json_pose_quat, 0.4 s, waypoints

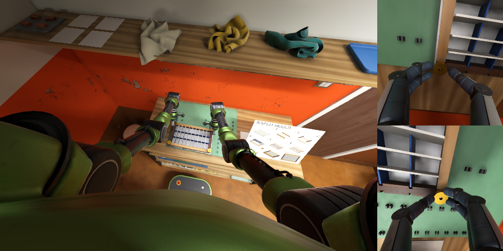R 556 -96 885, 10 1 -100, 97 23 10, 17, tips 0 -18 145, 12 14 146, -12 17 147. L 567 213 891, 2 1 -100, -100 -1 -2, 31, tips 0 25 145, 12 -23 147, -12 -24 147. Base. Camera 99 13 1789, 45 8 -89, 18 -98 0
{"right": {"position": [0.556, -0.096, 0.885], "rotation": [0.034, 0.620, 0.783, 0.035], "gripper": 0.017, "thumb": [0.000, -0.018, 0.145], "index": [0.012, 0.014, 0.146], "middle": [-0.012, 0.017, 0.147]}, "left": {"position": [0.567, 0.213, 0.891], "rotation": [0.010, -0.712, 0.702, -0.001], "gripper": 0.031, "thumb": [0.000, 0.025, 0.145], "index": [0.012, -0.023, 0.147], "middle": [-0.012, -0.024, 0.147]}, "base": [0.000, 0.000, 0.000]}

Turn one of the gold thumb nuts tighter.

{"right": {"position": [0.557, -0.095, 0.886], "rotation": [0.041, 0.945, 0.324, 0.013], "gripper": 0.002, "thumb": [0.000, -0.003, 0.139], "index": [0.012, 0.003, 0.142], "middle": [-0.012, 0.004, 0.142]}, "left": {"position": [0.566, 0.211, 0.891], "rotation": [0.001, -0.979, 0.205, -0.001], "thumb": [0.000, 0.024, 0.145], "index": [0.012, -0.023, 0.146], "middle": [-0.012, -0.024, 0.146]}}
